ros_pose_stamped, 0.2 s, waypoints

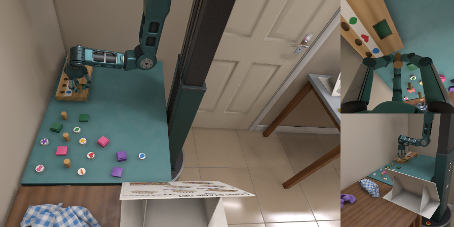R 400 -5 101, -1 0 -100, -61 80 1, 17, tips 0 -15 152, 16 9 152, -15 8 152. Base. Camera 129 788 919, -16 -62 -77, -99 5 16
pose: {position: {x: 0.4003, y: -0.0052, z: 0.1006}, orientation: {x: 0.319, y: -0.948, z: -0.003, w: 0.003}}
gripper: {position: 0.0171}
thumb: {thumb_x: 0.0000, thumb_y: -0.0155, thumb_z: 0.1520}
index: {index_x: 0.0158, index_y: 0.0091, index_z: 0.1518}
middle: {middle_x: -0.0146, middle_y: 0.0084, middle_z: 0.1520}
base: {forward: 0.0000, left: 0.0000, turn_left: 0.000}

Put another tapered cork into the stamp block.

pose: {position: {x: 0.4542, y: -0.0419, z: 0.1005}, orientation: {x: 0.321, y: -0.947, z: 0.002, w: 0.000}}
gripper: {position: 0.0017}
thumb: {thumb_x: 0.0000, thumb_y: -0.0086, thumb_z: 0.1491}
index: {index_x: 0.0068, index_y: 0.0041, index_z: 0.1468}
middle: {middle_x: -0.0046, middle_y: 0.0044, middle_z: 0.1470}
base: {forward: -0.0001, left: 0.0000, turn_left: 0.000}
